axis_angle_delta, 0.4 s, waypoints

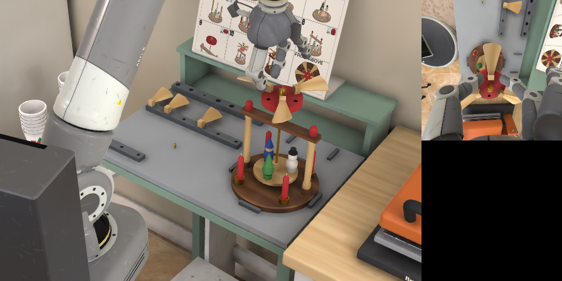R 622 -169 309, 11 2 -99, 96 -25 10, 33, tips 0 -29 176, 30 115 165, 0 27 178, -30 113 166. Camera -658 -502 1095, 76 28 -59, 35 -94 2

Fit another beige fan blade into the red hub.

position: 0.3 4.8 0.9; rotation: 0.04 0.01 1.00 9.8; gripper: 3.5; thumb: 0.0 0.0 0.0; index: 0.0 0.9 -0.7; middle: 0.0 0.1 0.0; ring: 0.0 1.1 -0.8
